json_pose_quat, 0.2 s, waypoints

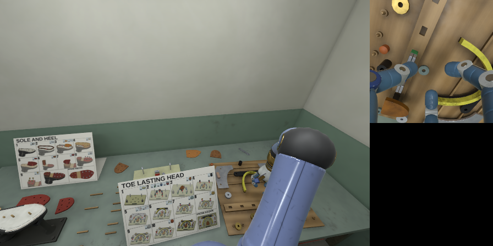R 398 -319 124, 0 1 -100, 98 -17 0, 40, tips 0 -28 146, 24 14 146, -24 14 146. Base. Camera 27 136 808, 82 -14 -56, -16 -99 0
{"arm": {"position": [0.398, -0.319, 0.124], "rotation": [0.004, -0.766, -0.642, -0.004], "gripper": 0.040, "thumb": [0.000, -0.028, 0.146], "index": [0.024, 0.014, 0.146], "middle": [-0.024, 0.014, 0.146]}, "base": [0.000, 0.000, 0.000]}

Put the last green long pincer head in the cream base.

{"arm": {"position": [0.377, -0.344, 0.102], "rotation": [0.004, -0.741, -0.672, -0.004]}}
